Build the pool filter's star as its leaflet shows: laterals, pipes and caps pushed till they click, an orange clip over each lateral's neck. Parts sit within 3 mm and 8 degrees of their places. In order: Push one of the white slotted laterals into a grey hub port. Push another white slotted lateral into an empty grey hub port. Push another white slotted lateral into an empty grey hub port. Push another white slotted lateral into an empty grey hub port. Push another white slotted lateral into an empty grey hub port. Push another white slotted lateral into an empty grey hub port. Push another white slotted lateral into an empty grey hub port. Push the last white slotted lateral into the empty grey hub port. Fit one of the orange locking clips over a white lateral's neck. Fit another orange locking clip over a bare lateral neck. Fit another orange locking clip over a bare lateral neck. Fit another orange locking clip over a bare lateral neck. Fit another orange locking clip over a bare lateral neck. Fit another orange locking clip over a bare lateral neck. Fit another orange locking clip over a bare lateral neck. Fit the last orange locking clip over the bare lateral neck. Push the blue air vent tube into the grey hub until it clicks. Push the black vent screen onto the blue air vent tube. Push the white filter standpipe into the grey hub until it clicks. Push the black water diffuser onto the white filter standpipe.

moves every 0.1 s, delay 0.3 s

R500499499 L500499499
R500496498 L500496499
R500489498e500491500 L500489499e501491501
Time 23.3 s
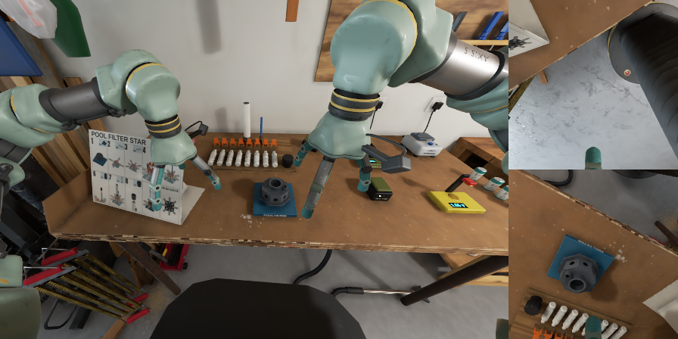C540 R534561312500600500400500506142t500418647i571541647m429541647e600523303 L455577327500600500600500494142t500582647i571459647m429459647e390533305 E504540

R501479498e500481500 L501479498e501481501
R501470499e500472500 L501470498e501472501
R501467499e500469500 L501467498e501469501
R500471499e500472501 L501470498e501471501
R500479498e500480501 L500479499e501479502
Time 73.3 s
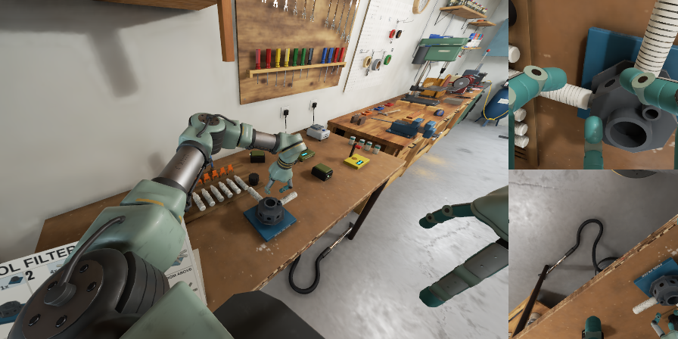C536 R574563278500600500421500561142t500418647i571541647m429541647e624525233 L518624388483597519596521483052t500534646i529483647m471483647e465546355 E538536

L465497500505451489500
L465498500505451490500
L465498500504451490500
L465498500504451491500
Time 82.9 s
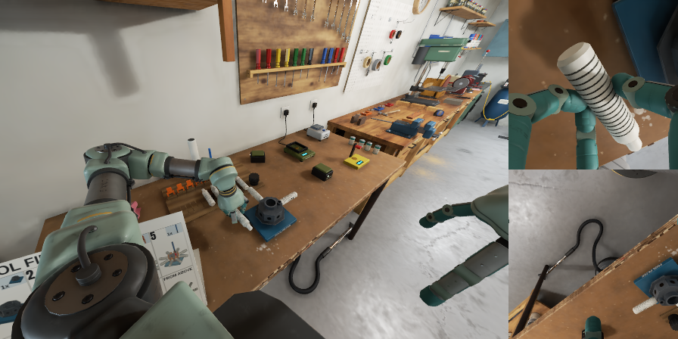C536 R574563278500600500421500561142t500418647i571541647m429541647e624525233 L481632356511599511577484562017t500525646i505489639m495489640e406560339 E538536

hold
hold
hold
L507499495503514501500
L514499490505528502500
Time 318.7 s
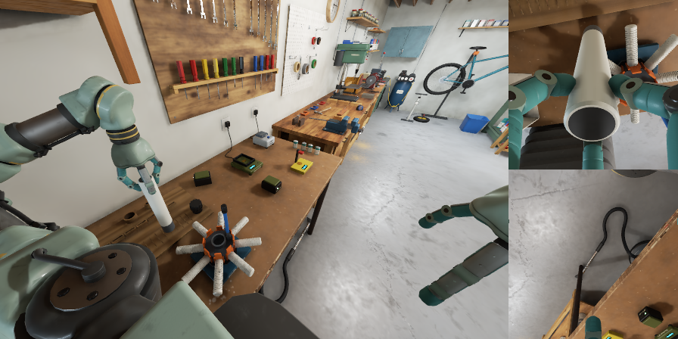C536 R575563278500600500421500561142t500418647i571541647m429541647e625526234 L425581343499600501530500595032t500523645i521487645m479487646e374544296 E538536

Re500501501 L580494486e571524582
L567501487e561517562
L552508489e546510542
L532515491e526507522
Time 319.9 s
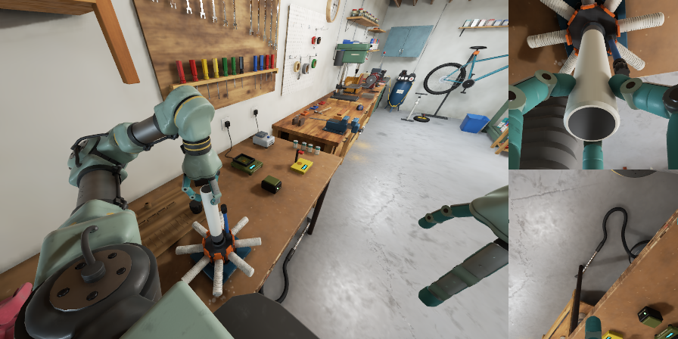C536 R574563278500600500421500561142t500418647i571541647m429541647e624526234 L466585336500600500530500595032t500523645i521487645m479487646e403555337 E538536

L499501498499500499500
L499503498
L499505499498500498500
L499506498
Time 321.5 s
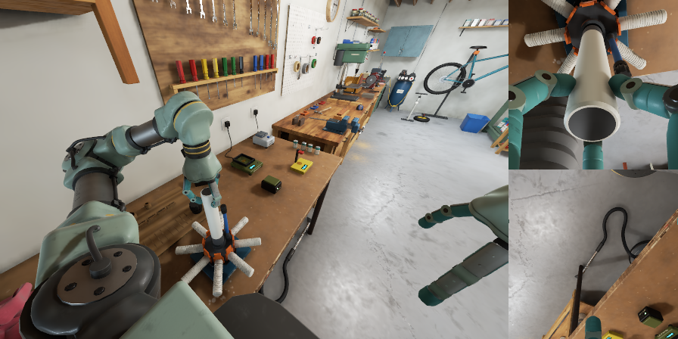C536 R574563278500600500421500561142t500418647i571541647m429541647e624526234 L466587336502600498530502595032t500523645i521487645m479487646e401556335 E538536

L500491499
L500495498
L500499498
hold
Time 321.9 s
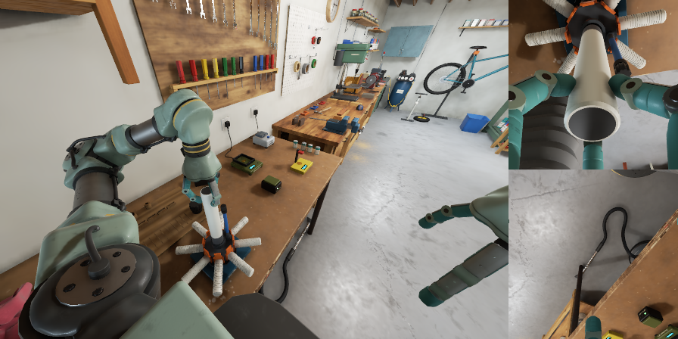C536 R574563278500600500421500561142t500418647i571541647m429541647e624526234 L466586336502600498530501595032t500523645i521487645m479487646e401556335 E538536

L500499498
hold
hold
hold
hold
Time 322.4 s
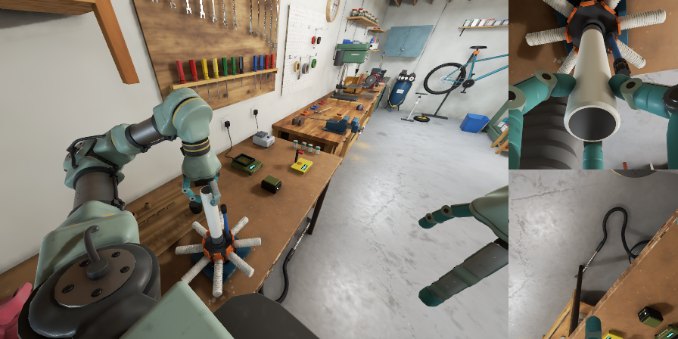C536 R574563278500600500421500561142t500418647i571541647m429541647e624526234 L466586336502600498530501595032t500523645i521487645m479487646e402556335 E538536

L500499499
hold
hold
L500499498
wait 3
L500500497501500500500
L500502497
L500504497
L500505498
L500506498
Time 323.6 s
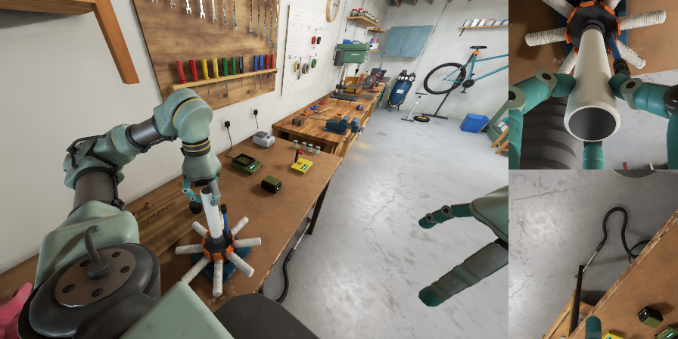C536 R574563278500600500421500561142t500418647i571541647m429541647e624526234 L466586336502600498530501595032t500523645i521487645m479487646e401556335 E538536

L500506498
L500506498
L500506498
L500506498
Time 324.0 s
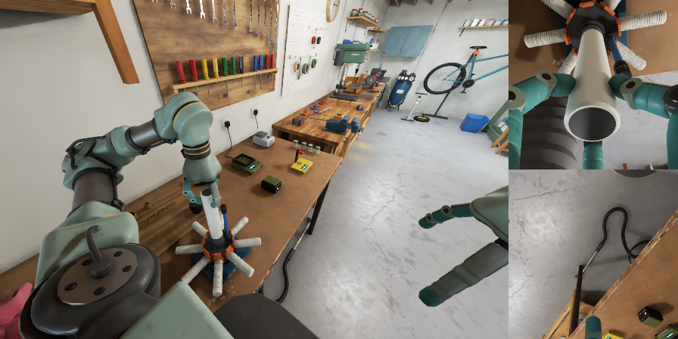C536 R574563278500600500421500561142t500418647i571541647m429541647e624526234 L466588336502600499530501595032t500523645i521487645m479487646e401556335 E538536

L500507498
L500507498
L500506498
L500504498
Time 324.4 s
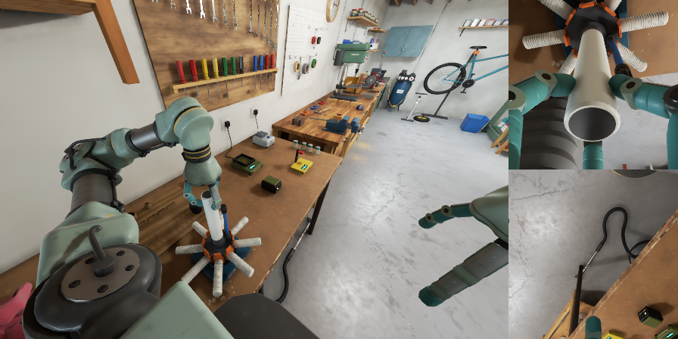C536 R574563278500600500421500561142t500418647i571541647m429541647e624526234 L466590336502600499530501595032t500523645i521487645m479487646e400557334 E538536

L500498498
hold
hold
hold
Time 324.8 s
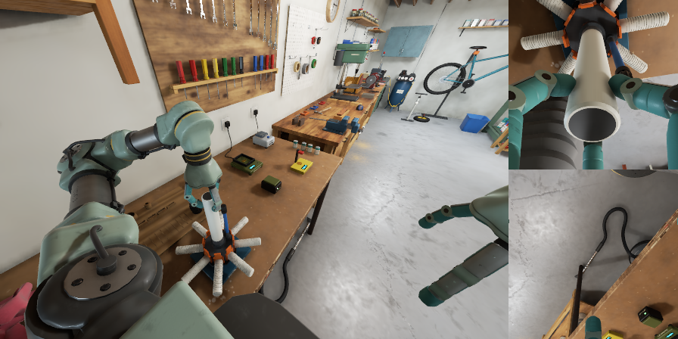C536 R574563278500600500421500561142t500418647i571541647m429541647e624526234 L466592336502600499530500595032t500523645i521487645m479487646e399557334 E538536

hold
Lt499468481i461521470
L500500497
L500505497500501501500
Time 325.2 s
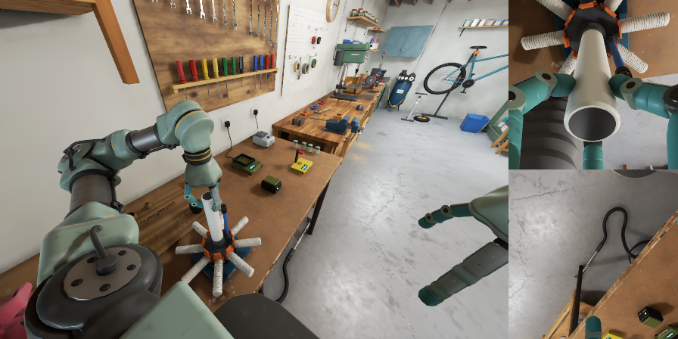C536 R574563278500600500421500561142t500418647i571541647m429541647e624526234 L466591336502600499530501595032t500523645i521487645m479487646e400557333 E538536

L499509497
L499512497
L499514498499500501500
L498514498t500468481i462523470m541524467
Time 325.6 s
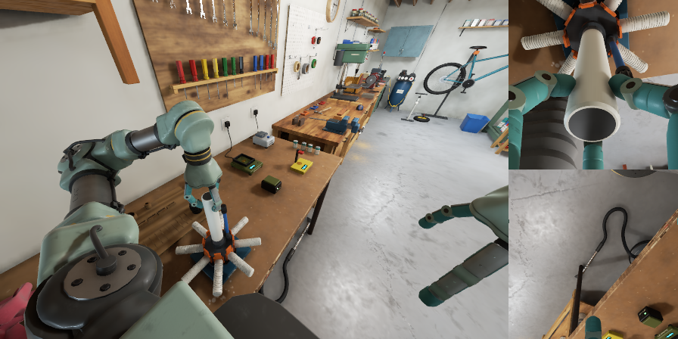C536 R574563278500600500421500561142t500418647i571541647m429541647e624526234 L466592336502600499530501595032t500523645i521487645m479487646e400557334 E538536

L498511499
L500505498
L500500498499501500500
L500497499500501500500
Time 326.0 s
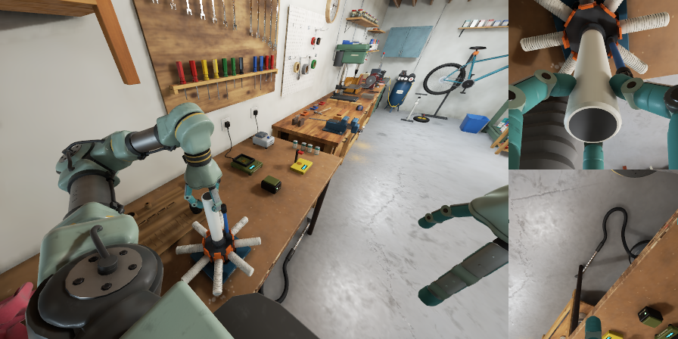C536 R574563278500600500421500561142t500418647i571541647m429541647e624526235 L466592337502600500530500595032t500524645i521488644m479488645e399557334 E538536

L500495499
hold
hold
hold
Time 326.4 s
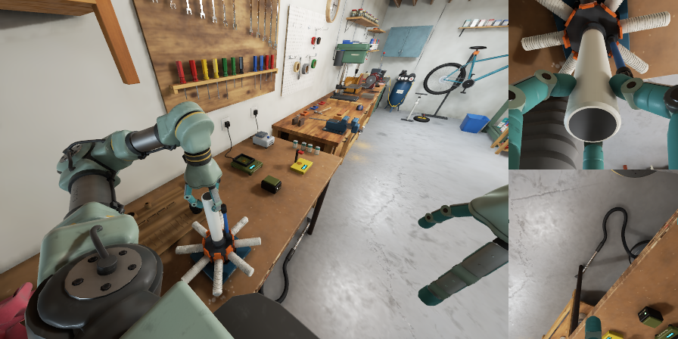C536 R574563278500600500421500561142t500418647i571541647m429541647e624526234 L466592336502600499531501595032t500524645i521488645m479488645e399557334 E538536

hold
L500498498
hold
hold
hold
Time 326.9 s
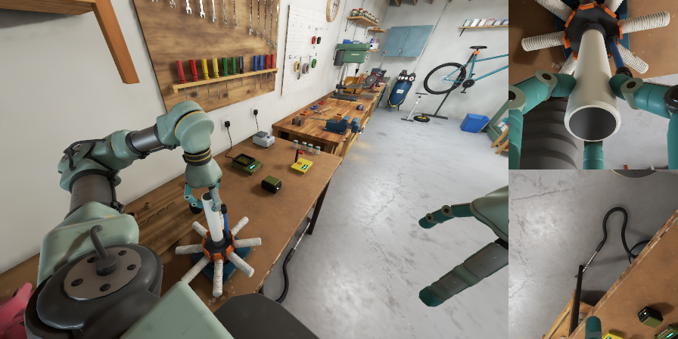C536 R574563278500600500421500561142t500418647i571541647m429541647e624526234 L466592336502600499531500595032t500524645i521487645m479488646e400557333 E538536

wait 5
L500499498t500480491i476514486m526515485
Lt500498499i497502499m503502499
Lt500501500i501500500m499500500
Lt500502500i502499500m498499500
Lt500503500i502499500m498499500
Li502499500m498499500
hold
Lt500501500m498498500
L500489498t500505500i504498500m495497500
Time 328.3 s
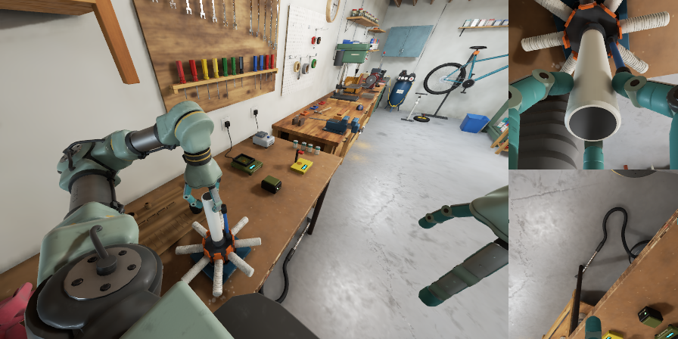C536 R574563278500600500421500561142t500418647i571541647m429541647e624526234 L466592336502600499531500595039t500527646i524486645m476486646e399557333 E538536

L501471498t500506501i505497501
L503458501t500508501i507496501m494496500
L506458508t500513501i512493501m489493500
Re500500500 L508472520m490494500e515486512
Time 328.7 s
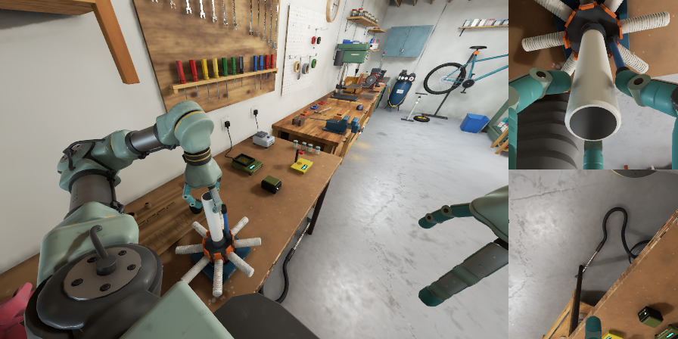C536 R574563278500600500421500561142t500418647i571541647m429541647e624526234 L466591336501600499531500595046t500531646i526484646m472484646e399557333 E538536

L509494536t500508500i508496500e511491507
L504516548e502498501
L496536555
L485549555501499501500
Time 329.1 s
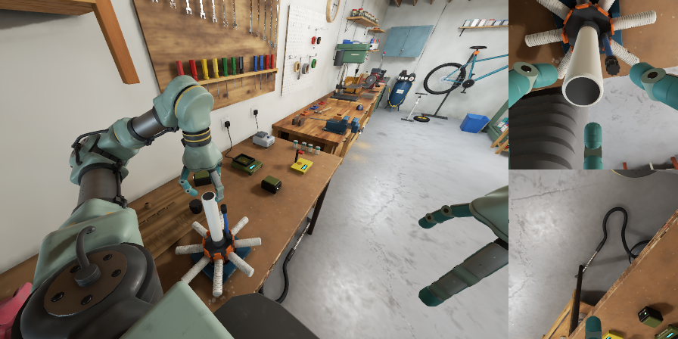C536 R574563278500600500421500561142t500418647i571541647m429541647e624526234 L467580340502600499531500595071t500544647i537478647m462478646e404554337 E538536

L476558552
L469563547
L464565542
L460565538
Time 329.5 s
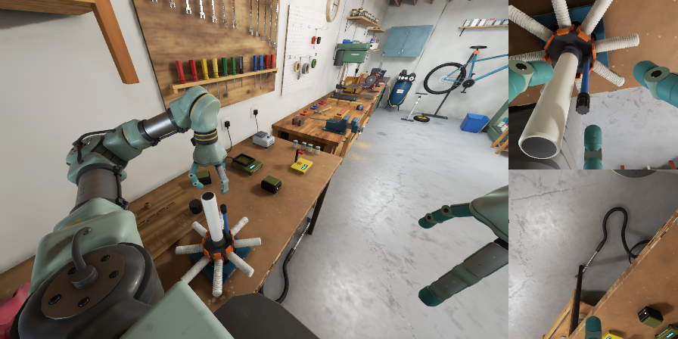C536 R574563278500600500421500561142t500418647i571541647m429541647e624526234 L466590356501600498531501595076t500546647i540477647m460477646e403554336 E538536

L456565536
L454565534
L453564532
L453560530502500501500
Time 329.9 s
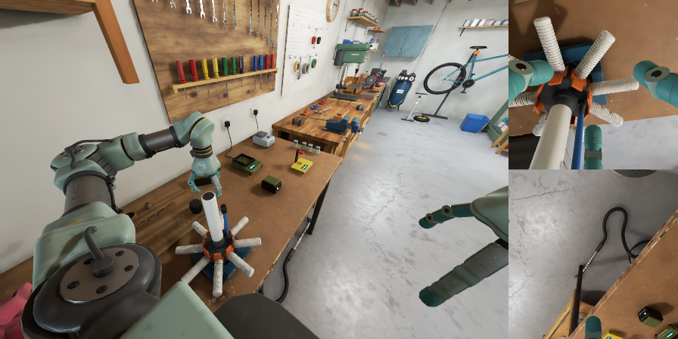C536 R574563278500600500421500561142t500418647i571541647m429541647e624526234 L456610369501600499530501595076t500546647i540477647m460477646e398557332 E538536

L455555528
L461548524
L470542519
L481532513
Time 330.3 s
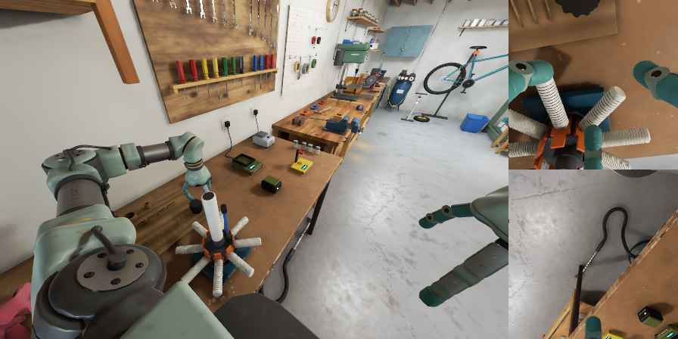C536 R574563278500600500421500561142t500418647i571541647m429541647e624526234 L442629379500600499530501595076t500546647i540477647m460477646e394559328 E538536

L490520507
L495509502
hold
hold
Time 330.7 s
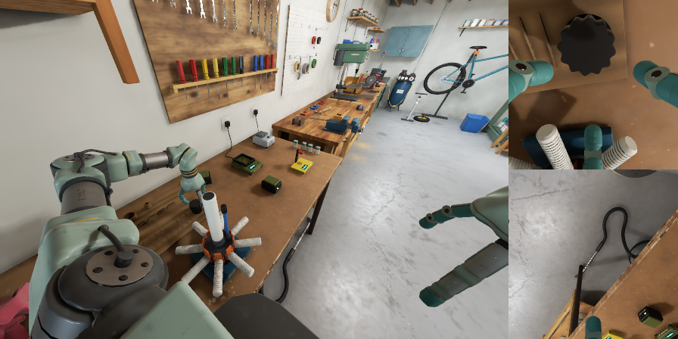C536 R575563278500600500421500561142t500418647i571541647m429541647e625526233 L433642385500600500531500595076t500546647i540477647m460477646e395561329 E538536

hold
hold
L495499503
L489501507
L486504510
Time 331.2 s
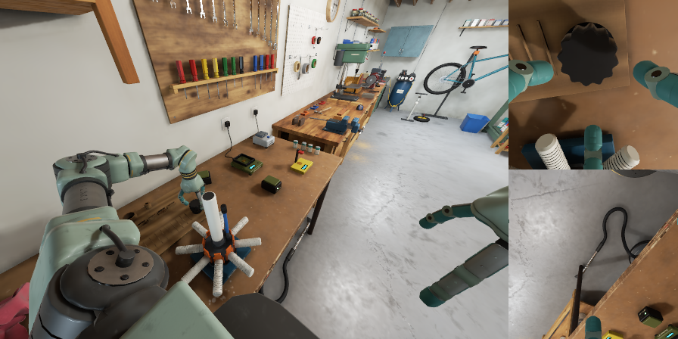C536 R575563278500600500421500561142t500418647i571541647m429541647e624526234 L432644386500600500530500595076t500546647i540477647m460477646e396562329 E538536

L486508509
L490514506
L494519502
L498520500500500500500
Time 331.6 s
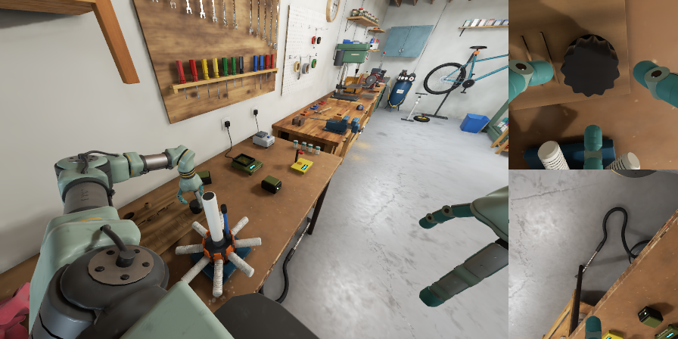C536 R574563278500600500421500561142t500418647i571541647m429541647e624526234 L429645388500600500530500595076t500546647i540477647m460477646e396563329 E538536

L500518499
L500512499
L500506498
hold
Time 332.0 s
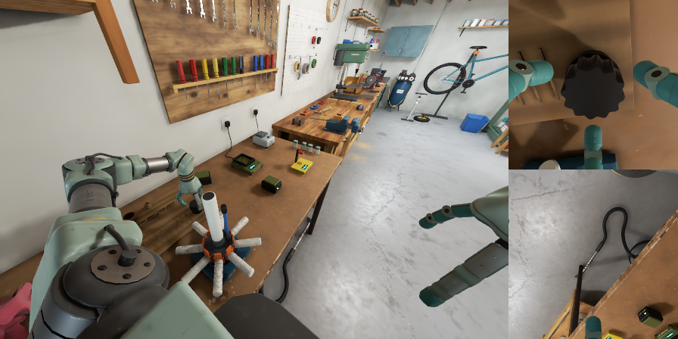C536 R575563278500600500421500561142t500418647i571541647m429541647e625526234 L427650390500600500530500595076t500546647i540477647m460477646e397565330 E538536

Lt500496500i496502500m503502500
Lt500488500i490506500m510506500
Lt500488500i490506500m510506500
Lt500488500i490506500m510506500
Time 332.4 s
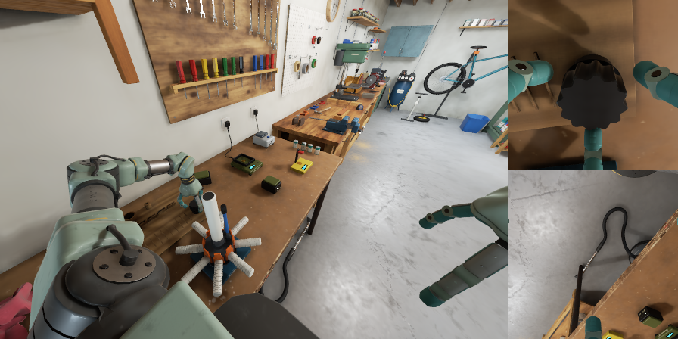C536 R575563278500600500421500561142t500418647i571541647m429541647e624526233 L427653390500600500530500595076t500546647i540477647m460477646e398566331 E538536

Lt500495499i494503499m505503499
Lt500485495i481511493m519511493
Lt500472487i466519481m533519481
Lt500464480i458524470m542524470
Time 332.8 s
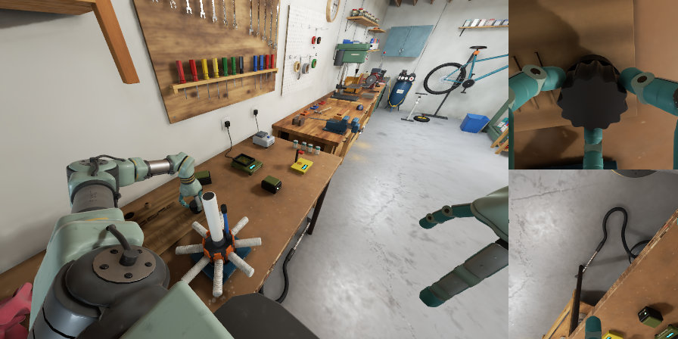C536 R575563278500600500421500561142t500418647i571541647m429541647e624526233 L427653390500600500530500595051t500533647i530483647m470483647e398566331 E538536

Lt500465481m541524471
Lt500467482i460524471
hold
hold
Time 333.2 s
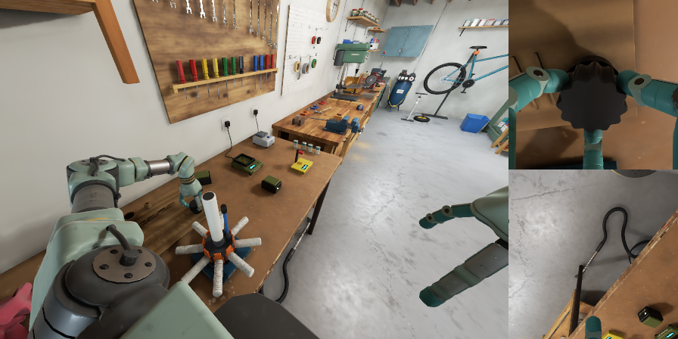C536 R575563278500600500421500561142t500418647i571541647m429541647e624526233 L427653389500600500530500595047t500530645i527484646m472484645e398566331 E538536

hold
hold
L500498499
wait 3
L501484498
L502468497
L505449492
L510435485
L515427476
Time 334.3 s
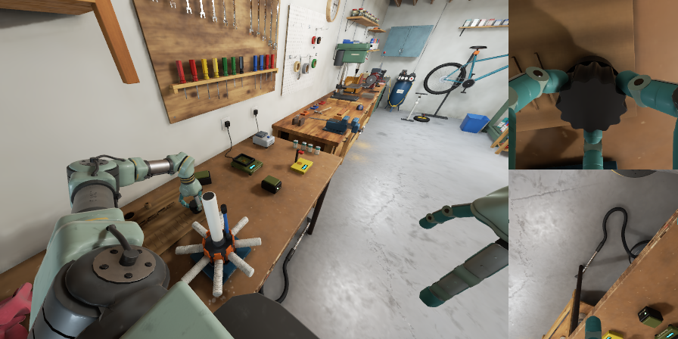C536 R575563278500600500421500561142t500418647i571541647m429541647e624526233 L427653390500600500530500595046t500530645i527484646m472484645e398566331 E538536

L520423470
L524423465
L527423462
L528425459499500500500
